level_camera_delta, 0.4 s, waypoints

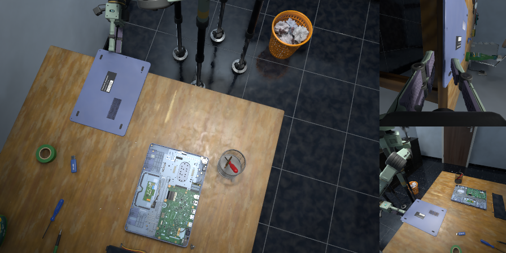R -283 1060 594, -10 35 -93, -10 -93 -34, 28. Camera 1067, 0 97 26, 100 0 0

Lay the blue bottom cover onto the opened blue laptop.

R494485479497501501493
